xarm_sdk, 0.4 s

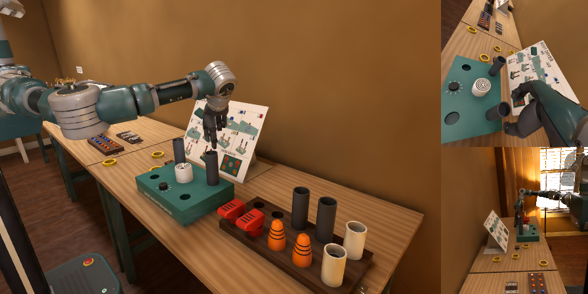R 473 -495 214, -1 -1 -100, 50 87 -1, 53, tips 15 12 124, 24 81 126, 7 81 126, -10 40 66, -22 39 59. Base. Camera -3 -1089 498, 60 70 -37, 74 -67 -5
arm.set_servo_cartesian([472.7, -495.1, 213.8, -179.2, 0.1, 150.1])
arm.set_gripper_position(472)
arm.move_thumb(14.9, 12.4, 124.4)
arm.move_index(24.1, 80.5, 125.5)
arm.move_middle(6.8, 80.9, 125.7)
arm.move_ring(-9.8, 40.4, 65.8)
arm.move_little(-21.7, 39.4, 59.4)
base.move(0.0, 0.0, 0.0)

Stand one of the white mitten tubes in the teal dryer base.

arm.set_servo_cartesian([472.6, -497.6, 212.3, -179.3, 0.0, 150.1])
arm.set_gripper_position(473)
arm.move_thumb(15.0, 11.9, 124.4)
arm.move_index(24.1, 80.7, 125.6)
arm.move_middle(6.7, 80.9, 125.6)
arm.move_ring(-9.9, 40.3, 65.5)
arm.move_little(-21.4, 39.3, 58.6)
base.move(0.0, -58.2, -0.1)
